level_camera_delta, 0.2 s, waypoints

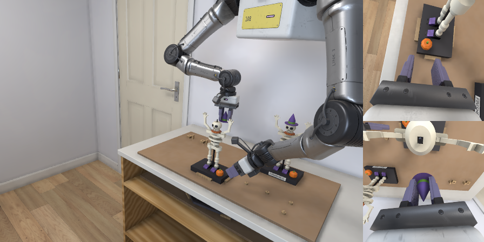R 211 313 1020, 0 100 0, -90 0 44, 26. L 233 479 845, -53 71 47, 66 -1 75, 41. Base. Camera 1366, 2 32 95, 100 -5 0

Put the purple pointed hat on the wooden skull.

R478472469500484500474 L500500500 B500500500
